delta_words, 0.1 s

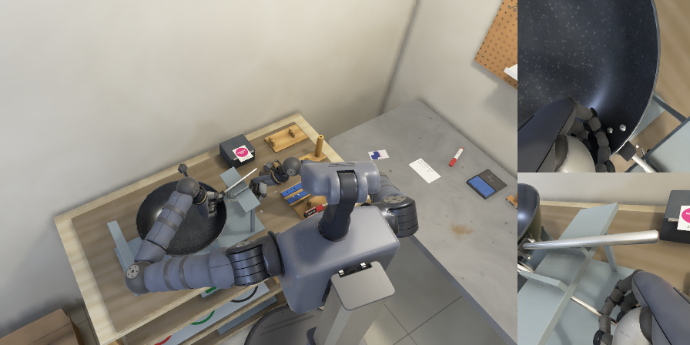R -1 1375 943, -37 69 -63, -62 32 72, 0, tips 18 41 105, 19 55 107, 7 45 63, -11 43 56, -22 42 51. L -111 1298 891, 77 49 40, 47 -87 15, 0, tips 18 -38 106, 21 -49 105, 7 -45 63, -10 -43 56, -22 -42 51. Base. Camera 1478, 1 78 62, 100 -2 0

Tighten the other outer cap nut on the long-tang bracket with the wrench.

R up 2 tipnear 2 ccw 1 tipright 1t505522485i509470466r501499500l500500500 L right 1 down 1 away 1 tipaway 0t501491496i500504499m500500500r500500500l500500501 B500500500
